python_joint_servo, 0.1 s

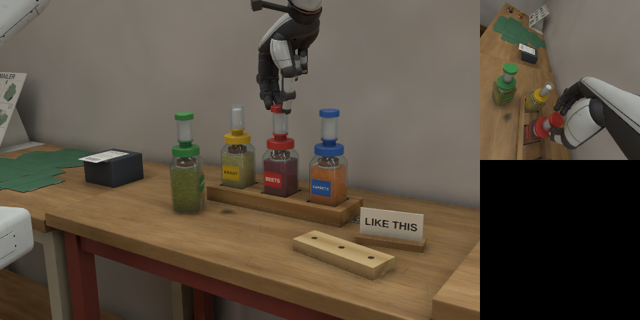R joints 53 43 57 10 96 -125, 572 -453 231, 3 0 -100, 82 58 2, 40, tips 21 33 177, 33 94 178, 9 94 178, -14 60 82, -31 59 74. Torso joints 517. Base. Camera -568 -695 393, 93 27 -24, 27 -96 -3
arm.servo_j([0.929, 0.746, 0.994, 0.169, 1.682, -2.178])
arm.gripper.move(0.040)
arm.move_thumb(0.021, 0.033, 0.177)
arm.move_index(0.033, 0.094, 0.178)
arm.move_middle(0.009, 0.094, 0.178)
arm.move_ring(-0.014, 0.060, 0.082)
arm.move_little(-0.031, 0.059, 0.074)
torso.move(0.517)
base.move(0.000, 0.000, 0.000)

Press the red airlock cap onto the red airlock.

arm.gripper.move(0.045)
arm.move_index(0.033, 0.099, 0.178)
arm.move_middle(0.009, 0.099, 0.178)
arm.move_ring(-0.014, 0.058, 0.086)
arm.move_little(-0.031, 0.057, 0.078)
